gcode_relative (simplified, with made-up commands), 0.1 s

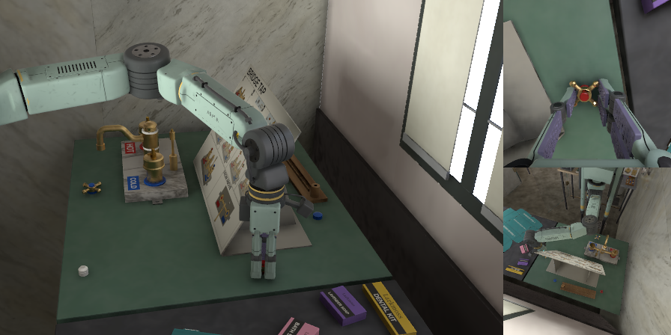R 755 -262 783, 0 0 -100, -30 -95 0, 33. Base. Camera 503 -1125 1456, 22 86 -46, 97 -24 2

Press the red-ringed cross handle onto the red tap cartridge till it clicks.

G91 G1 X-1.1 Y-0.3 Z5.0 A0.2 B0.0 C0.2 S24.6
